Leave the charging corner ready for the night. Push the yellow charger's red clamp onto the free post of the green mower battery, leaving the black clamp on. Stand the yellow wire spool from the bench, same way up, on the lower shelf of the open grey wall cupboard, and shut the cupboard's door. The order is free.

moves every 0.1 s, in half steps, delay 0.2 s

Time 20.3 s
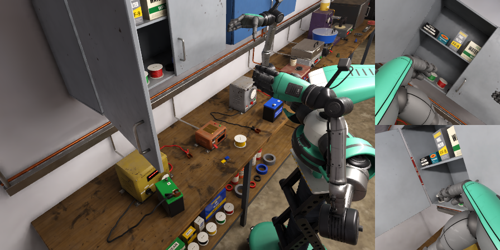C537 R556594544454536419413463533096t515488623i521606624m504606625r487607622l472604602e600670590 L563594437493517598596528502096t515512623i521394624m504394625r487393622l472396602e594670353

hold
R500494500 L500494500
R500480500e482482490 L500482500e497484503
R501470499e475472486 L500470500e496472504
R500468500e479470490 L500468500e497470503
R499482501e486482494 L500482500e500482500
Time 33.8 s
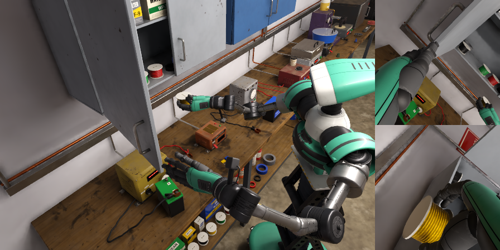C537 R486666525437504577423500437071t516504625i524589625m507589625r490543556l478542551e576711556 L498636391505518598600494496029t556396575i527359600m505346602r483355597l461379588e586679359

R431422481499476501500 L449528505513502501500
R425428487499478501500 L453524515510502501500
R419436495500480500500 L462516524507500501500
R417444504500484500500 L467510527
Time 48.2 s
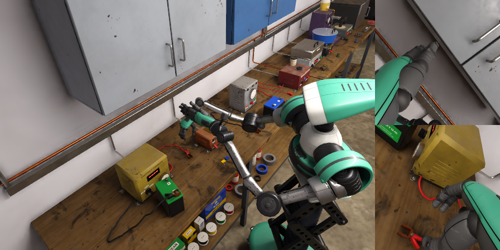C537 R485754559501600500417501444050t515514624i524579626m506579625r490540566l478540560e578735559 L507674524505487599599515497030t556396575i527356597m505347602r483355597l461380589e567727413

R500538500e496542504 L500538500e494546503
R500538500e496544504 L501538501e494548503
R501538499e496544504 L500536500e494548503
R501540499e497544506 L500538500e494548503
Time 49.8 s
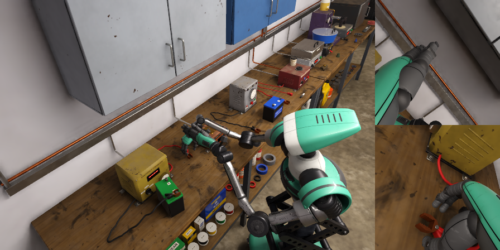C537 R484784559501600500417501444050t515514624i524579626m506579625r490540566l478540560e576773565 L507705524505487599599515497030t556396575i527356597m505347602r483355597l461380589e561767416

hold
hold
R493516496500498500500 L496506479
R487528490 L495508452
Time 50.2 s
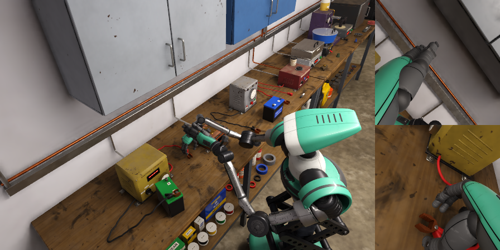C537 R485784559500600500417500444050t515514624i524579626m506579625r490540566l478540560e576772565 L508704523505487599599515497030t556396575i527356597m505347602r483355597l461380589e561767416

R490534490 L495508424499498499500
R497536494 L495506407496496499500
R501532499 L495502398493494499500
R501524501 L496500397492492500500
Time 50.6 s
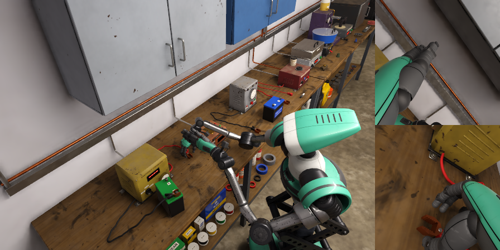C537 R483790558501600500418500443050t515514624i524579626m506579625r490540566l478540560e576773564 L507706511503488599599514498030t556396575i527356597m505347602r483355597l461380589e562768407

R500514500 L496500397490488501500
L496500397490486501500
L496498397489486503500
L496496397489486503500
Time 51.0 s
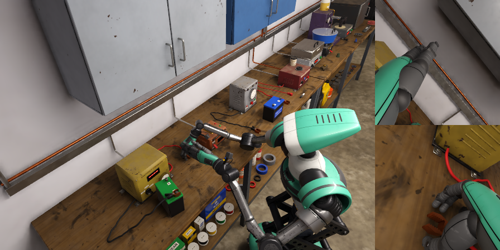C537 R483794558500600500418500443050t515514624i524579626m506579625r490540566l478540560e578775564 L505706489495494600599514506030t556396575i527356597m505347602r483355597l461380589e566767388

R501500501 L498494398489484503500
L498494398487482501500
L498494398486482503500
L496494400486482503500
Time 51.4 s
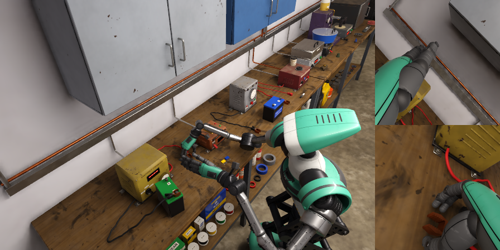C537 R483794558500600500418500443050t515514624i524579626m506579625r490540566l478540560e578775564 L504706466483502599597516516030t556396575i527356597m505347602r483355597l461380589e574763371

L498494401486480503500
L498492404486480503500e558460442
L499492417489484503500
L499494431491486503500
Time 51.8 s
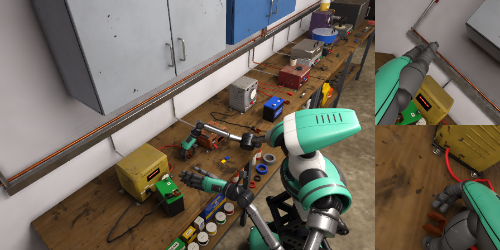C537 R483794558500600500418500443050t515514624i524579626m506579625r490540566l478540560e578775564 L502705444468512594594520529030t556396575i527356597m505347602r483355597l461380589e585757356

L497498449493490501500
L497496463493492501500
L499498482
hold
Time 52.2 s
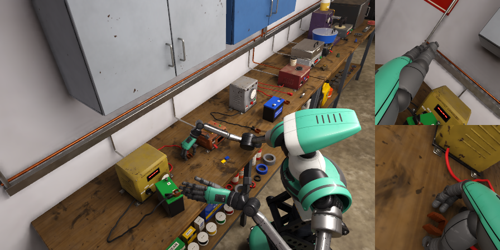C537 R483794558500600500418500443050t515514624i524579626m506579625r490540566l478540560e578775564 L502704430460517590590524536030t556396575i527356597m505347602r483355597l461380589e595750348

L500500500
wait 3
Rt500505500i500495500m500495500
hold
Rt500505500i500494500m500495500
Rt500504500i500494500m500495500
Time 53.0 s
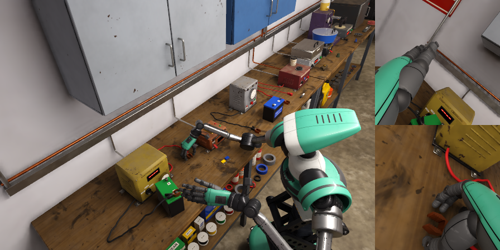C537 R483794558500600500418500443049t515515624i524578626m506579625r490540566l478540560e578775564 L501704428458518589590525537030t556396575i527356597m505347602r483355597l461380589e597749347

Rt500504500i500494500m500495500
Rt500504500i500494500m500495500
Rt500504500i500494500m500495500
Rt500504500i500494500m500495500
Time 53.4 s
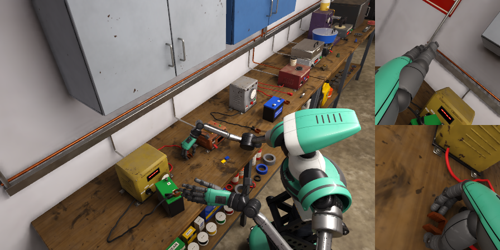C537 R483794558500600500418500443035t515521624i524570626m506571625r490540566l478540560e578775564 L501704428458518589590525537030t556396575i527356597m505347602r483355597l461380589e597749347

Rt500504500i500494500m500495500
Rt499500500i500499500m500498500
Rt501516496i499492497m500494497r500500499l501500499
R500500500t503531489i498485494m500487494r500500497l501500497
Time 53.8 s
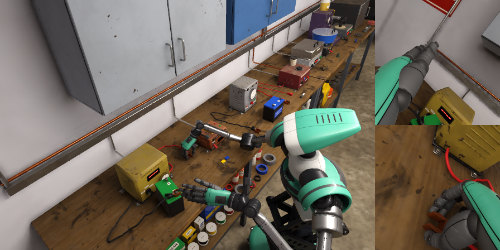C537 R483794558500600500418500443027t515524625i524565626m506566626r490540566l478540560e578775564 L501704428458518589590525537030t556396575i527356597m505347602r483355597l461380589e597749347

Rt505542481i497479491m499481491
Ri497480492r500500497
R500488500i496479492m499481491r500500497l501500498
R500472500l501500498
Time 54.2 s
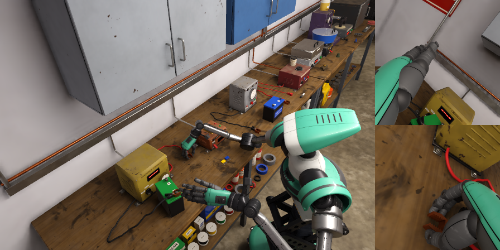C537 R483794558500600500418500443023t516526624i524563625m506565625r490540563l479540557e578775564 L501704428458518589590525537030t556396575i527356597m505347602r483355597l461380589e597749347

R500452497t504539482r500500497l500500498
R499434493500502500500i497478491m499480491r500501497l500500498
R496422490500504500500
R494416486500506500500r500501497l500501498
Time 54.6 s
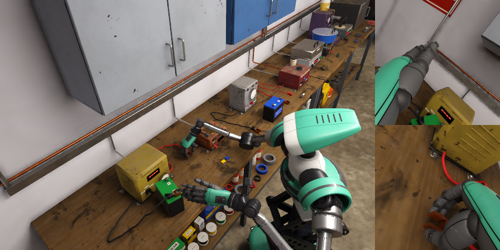C537 R483789558500600500418500443023t516527624i523564625m506565625r490540561l479540555e576773564 L501704428458518589590525537030t556396575i527356597m505347602r483355597l461380589e597749347

R490416479500508500500
R487418470500510500500
R485422465500514500500r500501499l500501499
R482426456501516501500
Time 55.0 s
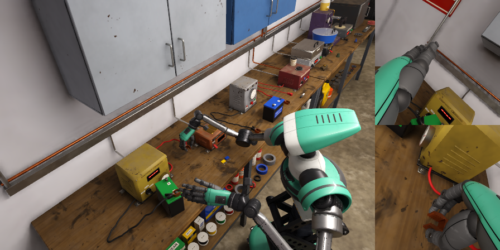C537 R481771555501600500415500447023t515527624i525563625m506566625r490541557l478540553e570767564 L501704428458518589590525537030t556396575i527356597m505347602r483355597l461380589e597749347

R479432448501518501500
R479438442500522500500r499501499l500501499
R479446436499524501500
R479452431500526503500
